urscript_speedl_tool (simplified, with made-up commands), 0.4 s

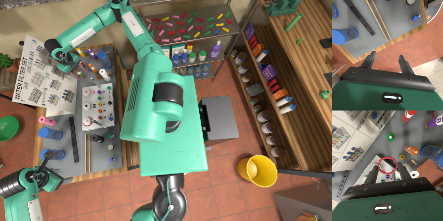R -542 772 500, -7 100 3, 50 1 87, 58. L -475 720 -70, 0 100 0, 89 0 -46, 69. Base. Camera 1836, -1 95 31, 100 1 0

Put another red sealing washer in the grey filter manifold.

right: speedl(in_tool([-0.139, -0.196, 0.056, -0.02, -0.09, -0.07]), a=5)
right: rq_move(132)
left: speedl(in_tool([-0.093, 0.058, -0.026, 0.00, 0.01, -0.09]), a=5)
left: rq_move(95)
set_base([0.000, 0.000, 0.000])
